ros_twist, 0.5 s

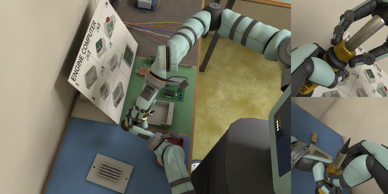R 485 -47 991, 6 12 -99, 45 88 14, 19, tips 13 24 104, 18 57 105, 3 55 104. L 519 -85 956, 37 -92 14, -91 -39 -15, 0, tips 11 -39 101, 17 -36 103, 3 -37 102. Base. Camera 458 321 1736, 3 -51 -86, -98 -17 6

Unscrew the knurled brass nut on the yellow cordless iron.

right_twist: {linear: {x: -0.002, y: 0.003, z: 0.000}, angular: {x: -0.83, y: 0.15, z: 1.73}}
right_gripper: {position: 0.005}
right_thumb: {thumb_x: 0.000, thumb_y: 0.000, thumb_z: 0.000}
right_index: {index_x: 0.000, index_y: -0.002, index_z: -0.001}
right_middle: {middle_x: 0.001, middle_y: -0.003, middle_z: 0.000}
left_twist: {linear: {x: 0.000, y: 0.001, z: 0.000}, angular: {x: 0.00, y: 0.00, z: 0.00}}
left_gripper: {position: 0.000}
left_thumb: {thumb_x: 0.000, thumb_y: 0.000, thumb_z: 0.000}
left_index: {index_x: 0.000, index_y: 0.000, index_z: 0.000}
left_middle: {middle_x: 0.000, middle_y: 0.000, middle_z: 0.000}
cmd_vel: {linear: {x: 0.000, y: 0.000}, angular: {z: 0.000}}
